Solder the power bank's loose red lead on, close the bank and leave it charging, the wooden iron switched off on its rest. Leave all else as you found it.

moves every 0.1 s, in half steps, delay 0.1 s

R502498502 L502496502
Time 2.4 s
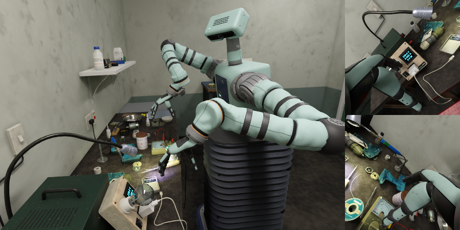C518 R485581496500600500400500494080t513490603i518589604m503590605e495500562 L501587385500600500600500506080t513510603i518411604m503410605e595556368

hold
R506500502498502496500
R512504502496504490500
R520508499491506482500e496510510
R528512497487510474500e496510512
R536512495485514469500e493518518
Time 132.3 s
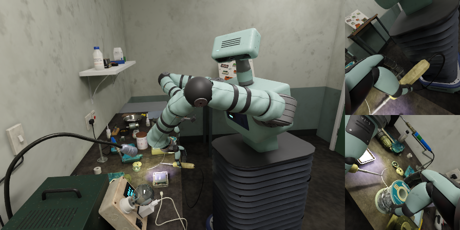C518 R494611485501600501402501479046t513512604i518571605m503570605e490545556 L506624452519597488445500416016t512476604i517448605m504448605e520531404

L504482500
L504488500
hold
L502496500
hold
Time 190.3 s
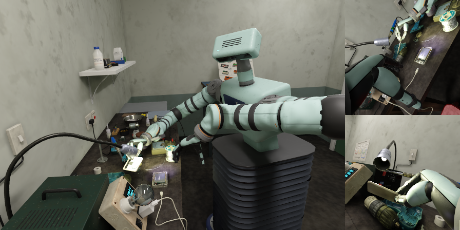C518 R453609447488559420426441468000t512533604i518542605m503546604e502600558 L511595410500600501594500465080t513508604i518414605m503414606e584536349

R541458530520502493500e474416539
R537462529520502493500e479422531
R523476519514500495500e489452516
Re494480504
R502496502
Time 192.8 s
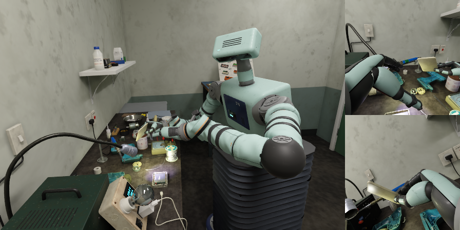C518 R462594481464510407409474533000t513533604i518542605m504546605e537623571 L487585445469560574595521523080t513508604i518414605m503414606e559559353

R503492528474516491500 L478490539530486507500
R503490528474514491500 L478492541530486507500e469590537
R505490524474514493500 L478492541530484505500e472604549
R507494518476516493500 L476492543530484505500e476610561
R508494508476516491500 L472496545530484505500e483616577
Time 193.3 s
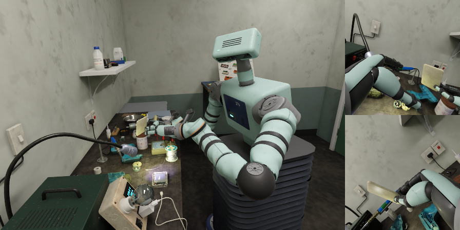C518 R462592488451491413414492550000t513533604i518542605m504546605e550631562 L479583456456536582590515541080t513508604i518414605m503414606e550581362

R510494500474516491500 L470496547530484507500e492620592
R510496492474514491500 L470498549530484507500e500616606
R511498484474514491500 L468500551530486505500e509604620
R511498480476516491500 L466500553530486505500e515590630
R511498480478514493500e531500425 L468500549528484507500e519570625
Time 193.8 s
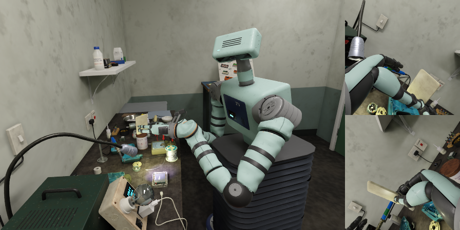C518 R464592487438477425422513561000t513533604i518542605m504546605e562636542 L469582469444510582583504556080t513508604i518414605m503414606e548611388

R509498486486508497500e515498461 L481500531518490505500e515540579
hold
L502498504
hold
hold
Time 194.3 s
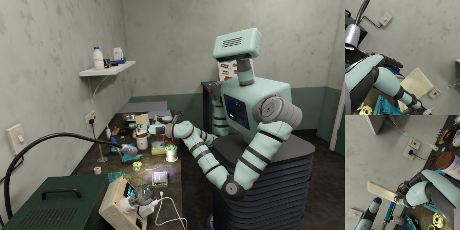C518 R465592485433473431425520564000t513533604i518542605m504546605e567636531 L465582474439500579579500561080t513508604i518414605m503414606e550621405

hold
hold
hold
R502498500 L500496500
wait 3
L493496514498502498500
L483494525496504496500
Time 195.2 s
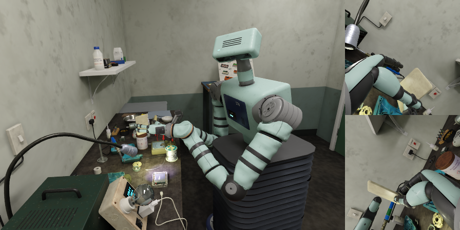C518 R465592485433473430425520564000t513533604i518542605m504546605e567636532 L465582474439500579579500561080t513508604i518414605m503414606e550621405

L485494525496504496500
L491496516
L494496512
L496498510
hold
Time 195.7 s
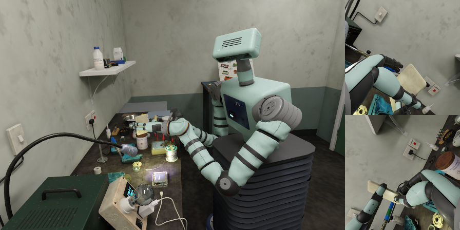C518 R465592485433473431425520564000t513533604i518542605m504546605e567636532 L461582479441503580580500559080t513508604i518414605m503414606e546618409

L500496500
Lt500496500i500503500m500502499
Lt500490500i500509500m500508499
Lt500487500i500512500m500512500
Lt500498500i500501500m500501500
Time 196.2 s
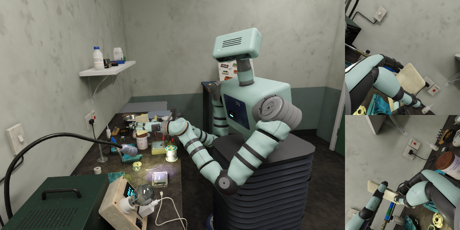C518 R465592485433473430425520564000t513534604i518542605m504546605e567636532 L461582480441503580580500559073t513503605i518418605m503417605e545618409

Lt500494500i500504500m500503500
Lt500490500i500506500m500503500
Lt500487500i500509500m500506500
Lt500488500i500508500m500505500
Lt501488500i500508500m500505500
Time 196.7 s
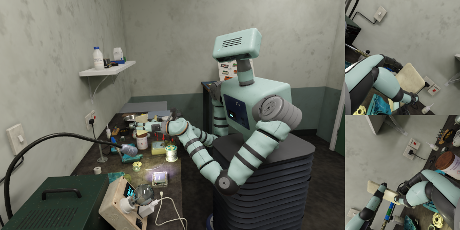C518 R465592485433473430425520563000t513534604i518542606m504546605e567636532 L461582480441503580580500559060t513496604i518424605m503424605e545618409

hold
hold
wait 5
Rt502507498i500496499m500499500
Rt501500500i500501500m500499500
Rt500499500m500501500
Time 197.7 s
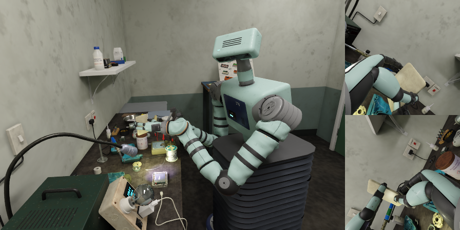C518 R465592485434473430425520563000t513534604i518543606m504546605e567636532 L461582480441503580581500559058t513496605i518425605m503425605e545618409

Rt500498500i500502501m500502500
Rt500499500i500503501m500503500
Rt500498500i500504501m500504500
Rt500492499i500515500m500509500
Ri500512499
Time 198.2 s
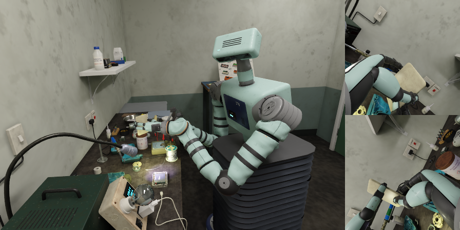C518 R465592485434473430425520563004t513530605i518545606m504549605e567636532 L461582480441503580580500559057t513496605i518425605m503426605e545618409

Rt500495500i500509499m500504501
Rt500498500i500503499m500501500
hold
hold
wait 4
R506498506500498496500
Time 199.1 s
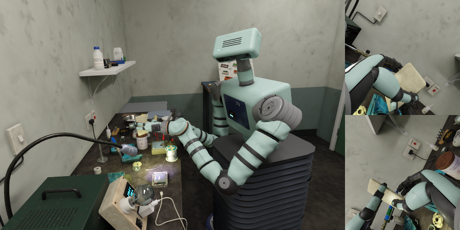C518 R465592485433473430425520563019t513524604i518556605m504555605e567636532 L461582480441503580580500559056t513495605i518425605m503427605e545618409

R517502513500496490500
R523504521500496488500
R523504523501496486500 Lt501487499i499509500
R523504521501494486500
R523504521501494486500
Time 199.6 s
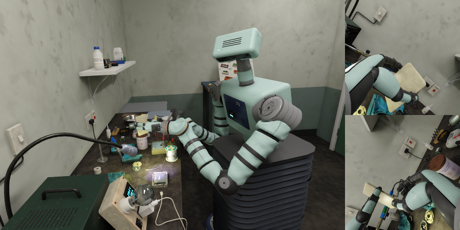C518 R469593489433479428426527561019t513524604i518556605m504555605e569636537 L461582480441503580581500559056t513495605i518425605m503427605e545618409

R519504515500496490500 Lt499506500i501497500
R508500508500498496500
hold
R502496500 Li500498500
hold
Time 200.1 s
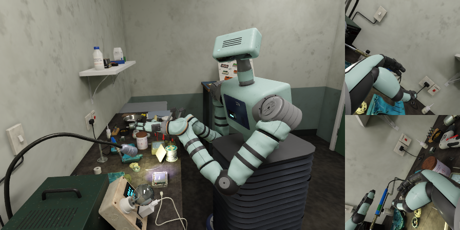C518 R472595492434484426426532559019t513524604i518556605m504555605e571636541 L461582480441503580580500559050t513492604i518429605m503428605e545618409

hold
hold
R503496514512494506500 L506492492490504496500t500503500i500497500m500497500
R503496526526486509500 L509490482480508495500t500502500i500498500m500498500
R503496530530484511500 L511488482476508495500t500505500i500495500m500495500
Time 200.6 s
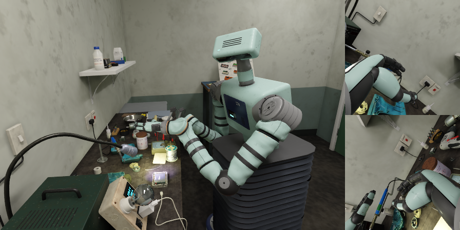C518 R473595493436486425424528559019t513524604i518556605m504555605e570636544 L461582479442506581581501559053t512493604i518428605m503428605e545617408

R503494532530484511500 L509488482474508493500t500502500i500498500m500498500
R505494530530482511500e466464605 L509488482474510493500t500505500i500495500m500495500e476460455
R503494526530482511500i500499500e466456601 L511490484476510493500t500502500i500498500m500498500e478460457
R503494522530484511500e469452589 L509496486476508493500t500505500i500496500m500496500e483462465
R503496520528484511500m500501500e471446581 L510500488476508493500t500502500i500498500m500498500
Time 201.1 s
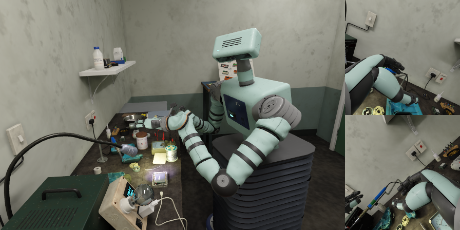C518 R473595501450504414414504550019t513524604i518556605m504555605e562628572 L464581474449529581586508550064t512499604i518422605m503422605e539608397

R501498518528484511500m500499500 L510504492476508493500t500503500i500497500m500497500
R501500514530484509500t500499500m500501500 L510508496476510493500
R498498512530484511500t500504499i500497499m500499500 L510512498476510493500t500502500m500498500
R498498510530484511500t500501500i500499500m500499500 L512514500476508493500
R500500508530484511500t500503500i500498500m500499500 L512516502474508493500
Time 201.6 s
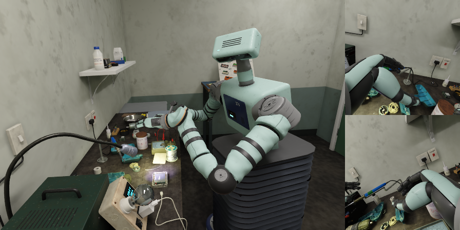C518 R473596505462524411408482535018t513524604i518554605m504556605e555613592 L466584472459550576590513541070t512502604i518419605m503419605e536600390

R500500508530484511500t500500501i500500501m500499501 L510520506474510493500
R498500506530484511500t500502500i500498500m500499500 L510520506476508493500
R498500504530484511500t500499500i500501500 L510522504476508493500e486474499
R498500502530484509500i500501500 L510522506476508493500
R498500502530484509500t500499500i500501500m500499500 L512520506476508493500
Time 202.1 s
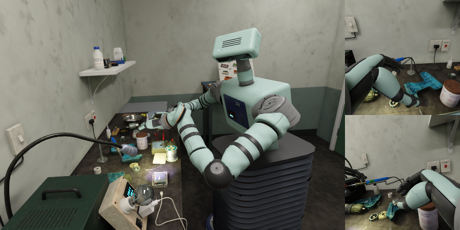C518 R473597508472546416407466513014t513526604i518552605m504554605e547594603 L468591474468569564594515530072t512503604i518419605m503419605e532594390

R498502500530482511500e465422515 L512520506476510491500
R498502500530482511500t500501500i500499500 L510522506476510491500
R500502500530484511500t500503499i500497499 L510522506476508493500
R500502500530484511500t500501500i500499500m500499500 L512522506476508493500
R498502500530484511500t500502500i500498500 L510520506476508493500
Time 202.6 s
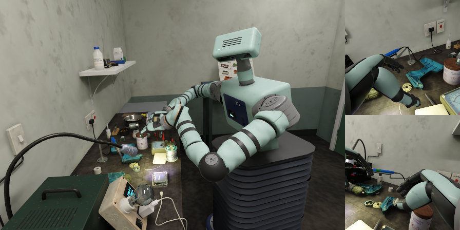C518 R472599508478566428411456487014t513526604i518553605m504553605e539574607 L471598475478585549597514519072t512503604i518419605m503419605e529589392

R498502500530484509500t500505499i500496499m500498499 L510520506476508493500
R500502500530484509500t500499500i500499500m499500500 L512522506476510493500
R500500500530484511500t500503499i500497499m500498499 L510522506476510493500
R500502498530482511500t500498501i500502501m500499501 L510522508476508493500
R500502498530482511500t500501500i500499500m500500501 L512522508476508495500
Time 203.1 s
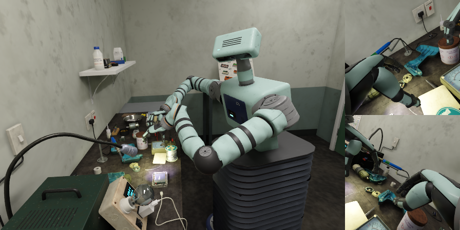C518 R471602509480582447420455461010t513528604i518550605m503552605e531558605 L474606476488595529599510507072t512503604i518419605m503419605e525585396

R500502500528484511500t500499501i500501501m500500501 L512522506476508495500
R500502500530484509500t500502500i500498500m500499500 L510522506476508493500
R500502498530484509500t500506499i500495499m500497499 L510522508476508493500
R500502498528484509500t500500501i500501500m500499500 L510522506476508493500
R502502498518490505500t500499501i500502500 L508510504486506497500
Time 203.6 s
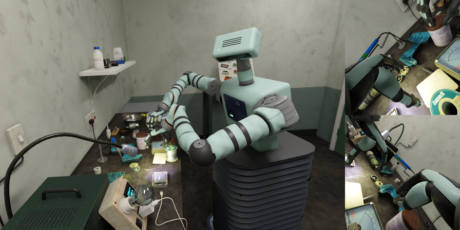C518 R470604510478592469432463437006t513530604i518548605m504550605e526551602 L476613478496600507600505498072t512503604i518419605m503419605e522583403

hold
L504496498500500500500
hold
R504496500
L502498500
L502502500
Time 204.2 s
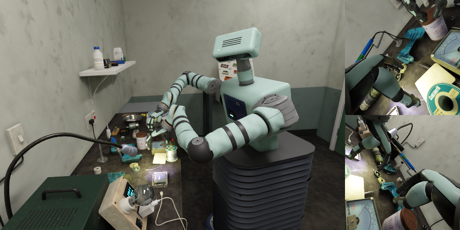C518 R470604510477594475436466431008t513529605i518550605m504550605e525550601 L477615478498600500600502496072t512503604i518419605m503419605e521582405

L502524498504500500500
L502548496506500500500
L500556494506500500500
L500554494506502500500
L502542498e510520494
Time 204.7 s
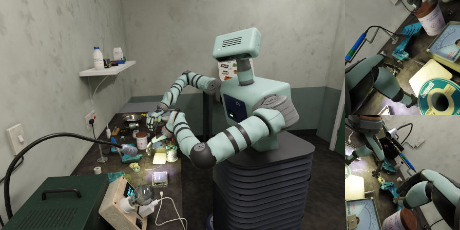C518 R470604510477594475436466431008t513529605i518550605m504550605e525550601 L477624478498600503600502496072t512503604i518419605m503419605e524588404

L504526502
L502516502
L502512502
L502510502
L502508500
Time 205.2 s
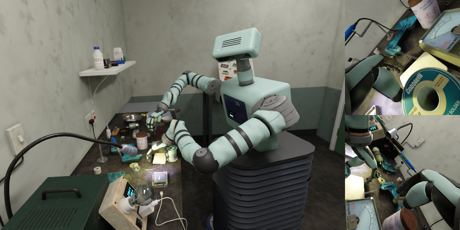C518 R470604510477594475436466431008t513529605i518550605m504550605e525550601 L477632478498600505600502495072t512503604i518419605m503419605e525592404

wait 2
Lt501500500
hold
Lt501496500i500503500m500503500
Lt500494500i500508500m500505500
Lt500494500i500505500
L502500500t500493500i500505500m500505500
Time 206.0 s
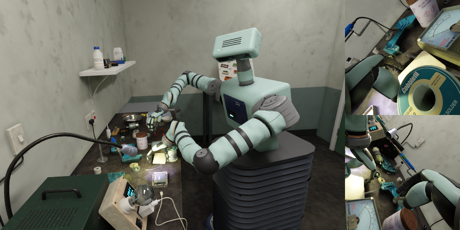C518 R470604510477594475436466431008t513529605i518550605m504550605e525550601 L477634478498600505600502495068t513501604i518422605m503420605e526592404

Lt500493500i500504500m500505500
L502498498m500505500
L502498498t500497500i500501500m500502500
Lt500493501i500504500
Lt500488500i500507500m500502500
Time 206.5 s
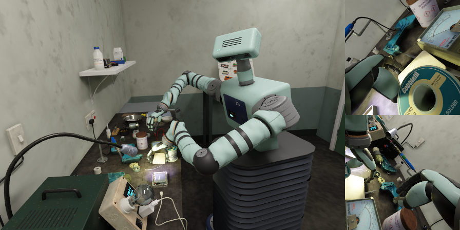C518 R470604510477594475436466431008t513529605i518550605m504550605e525550601 L477634478498600505600502495060t513498604i518426605m503425605e526592404

R502496498500500502500 Lt501485500i500509500m500503500
hold
Lt501490500i500507500
Lt500492500i499506500
Lm500502500
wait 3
L502496498
L500494498
L500494498
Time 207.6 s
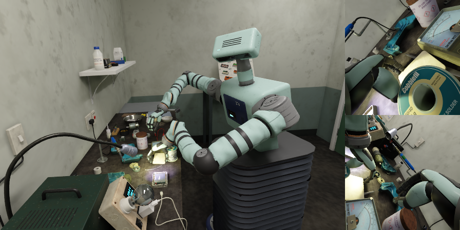C518 R469604510477594475436466431008t513529605i518550605m504550605e525550601 L477633478498600505600502495058t512497604i517426605m503425605e526592404

L502492498
L500492496
L500492496t501492500i500506500m500503500
L498492494t501492500i500506500m500503500
L498490494t500493500i500505500m500503500
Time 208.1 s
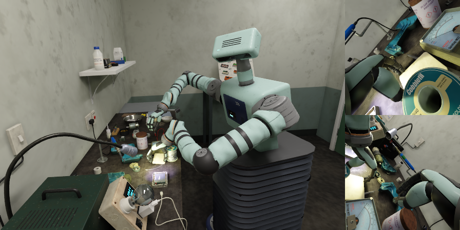C518 R469604510477594475436466431008t513529605i518550605m504550605e525550601 L476632478498600505600502495049t513491604i517430605m503427605e525592403

L498490494t500505500i501496500m500501500
L500492494m500499500
L500494496m500499500
hold
hold
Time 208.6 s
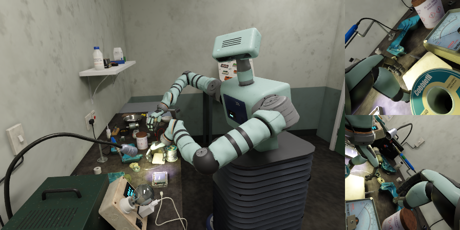C518 R469604510477594475436466431008t513529605i518550605m504550605e525550601 L475631477498600505600502495050t513491604i518429605m503429605e525591402

L506498506494500502500
L510500512490500502500t500506500i500494500m500494500
L510500508t500510500i500490500m500490500
L506498500498500500500
L502496498
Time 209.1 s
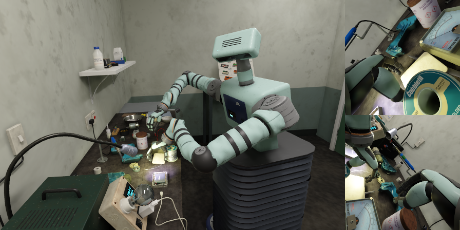C518 R469604510477594475436466431008t513529605i518550605m504550605e525550601 L476631478497600500600503495060t513497604i518424605m503424605e525591405

hold
L502502500
L504506500t500496500i500503500m500503500
L504508500t500494500i500505500m500505500
L502506500t500494500m500505500
